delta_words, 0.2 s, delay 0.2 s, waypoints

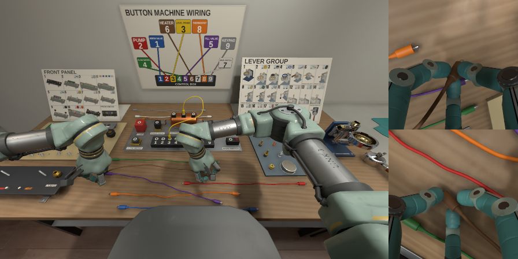R 56 531 296, 29 96 -2, -95 29 9, 18, tips 0 -21 147, 13 7 146, -13 7 146. L -355 481 252, -28 96 -7, -93 -29 -23, 9, tips 0 14 144, 10 -6 144, -11 -6 144. Base. Head 0 42. Camera 547, 0 68 74, 100 0 0

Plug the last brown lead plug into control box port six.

R right 1 down 1 tipaway 0 close 18t500509497i493496496m508496496 L right 0 close 9t500493497i488506493m512505493 B500500500
